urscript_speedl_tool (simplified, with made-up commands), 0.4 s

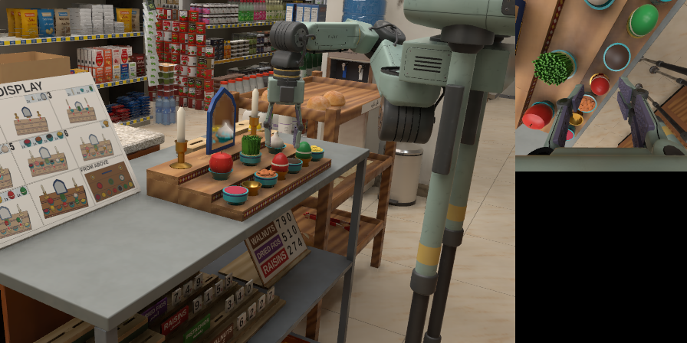R 79 353 1335, 0 100 -1, 100 0 3, 56. Base. Camera 475, 2 31 95, 100 -5 0

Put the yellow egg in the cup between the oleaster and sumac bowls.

speedl(in_tool([0.192, 0.063, -0.068, 0.00, -0.01, -0.43]), a=5)
rq_move(136)
set_base([0.000, 0.000, 0.000])
